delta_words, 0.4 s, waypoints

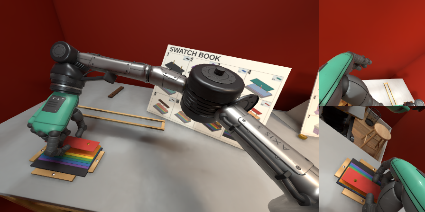R -199 278 177, 2 100 -1, -12 0 -99, 15, tips 17 26 107, 17 66 108, 6 45 63, -10 42 56, -22 41 51. L -335 -80 -134, 20 36 91, 98 -10 -18, 96, tips 15 12 123, 21 -106 124, 4 -106 125, -13 -107 122, -28 -104 102. Base. Head -20 14. Camera 306, 7 57 82, 99 -13 0

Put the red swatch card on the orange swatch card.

R right 1 down 3 near 1 tipright 1 close 15t500507497i501493497m500499501r500500500l500500500 L right 0 B500500500 E501500
